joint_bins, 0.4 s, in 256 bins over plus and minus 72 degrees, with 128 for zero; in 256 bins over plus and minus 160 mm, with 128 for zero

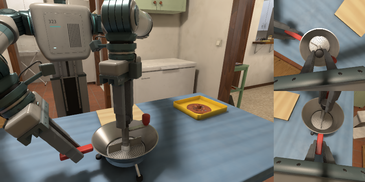R joints 64 17 -46 57 -105 88 -61, 776 -93 75, 1 50 -86, 100 -3 0, 22. L joints 86 4 -84 46 -97 91 -101, 779 41 129, 0 0 -100, -61 79 0, 32. Torso joints 750. Base. Camera 1139 -117 346, -83 45 -32, 48 88 -1

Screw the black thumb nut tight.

128 128 128 128 128 128 128 1 129 128 126 127 130 127 44 0 128 128 128 128
